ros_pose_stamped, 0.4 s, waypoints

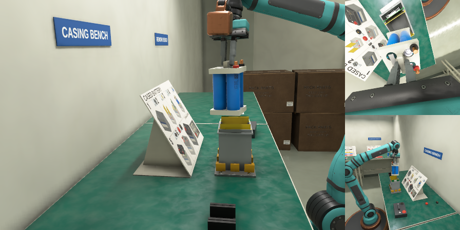R 422 145 354, 3 25 -97, -98 20 2, 14. Camera 350 1092 403, 25 -94 -22, -97 -25 -4
pose: {position: {x: 0.4223, y: 0.1448, z: 0.3545}, orientation: {x: -0.625, y: 0.770, z: 0.089, w: 0.093}}
gripper: {position: 0.0139}

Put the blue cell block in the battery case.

pose: {position: {x: 0.4004, y: 0.1107, z: 0.3448}, orientation: {x: -0.716, y: 0.686, z: 0.102, w: 0.082}}
gripper: {position: 0.0002}
